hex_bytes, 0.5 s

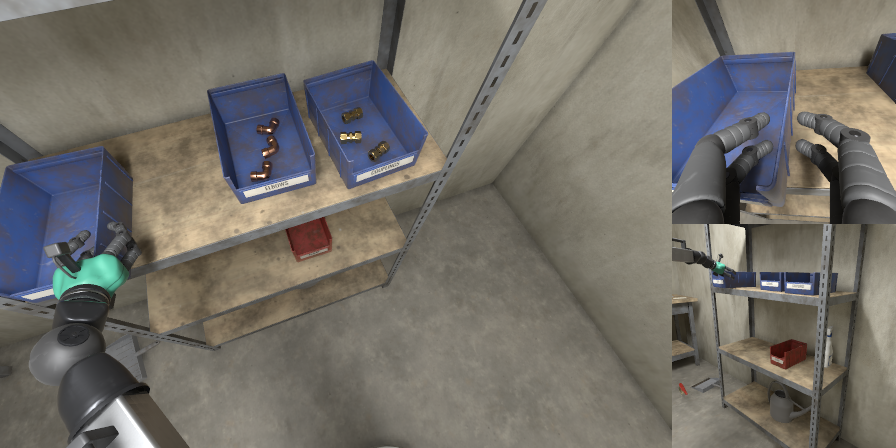R -439 514 230, -39 40 83, 92 6 40, 30, tips 19 -23 146, 18 23 146, -18 21 147, -18 -21 146. Camera 1097, -1 89 45, 100 1 0

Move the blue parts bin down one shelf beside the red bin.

7ED8178737FC7BC7FBEAD8008417F180079F7EA8007A67EC80085C7EB
